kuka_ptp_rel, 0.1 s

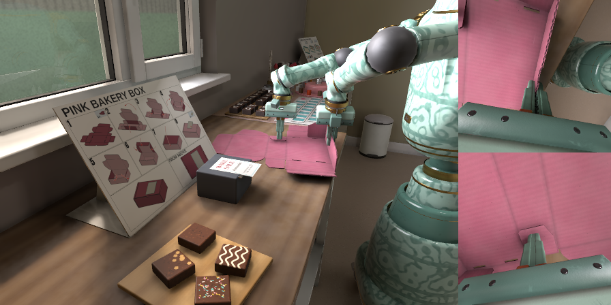R joints 73 -2 -74 45 94 -96 -17, 572 -4 22, 0 8 -100, 100 0 0, 0. L joints 93 32 -113 112 97 -68 12, 399 87 47, -1 -18 -98, -100 -2 2, 3. Torso joints 319. Base. Camera 532 1109 425, 19 -90 -39, -98 -20 0

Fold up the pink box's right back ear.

R: PTP_REL {A1 0.04, A2 -0.11, A3 0.03, A4 -0.29, A5 -0.01, A6 0.03, A7 -0.22}
L: PTP_REL {A1 0.00, A2 0.02, A3 -0.01, A4 0.00, A5 0.00, A6 -0.01, A7 -0.12}
L: GRIP(0.2)
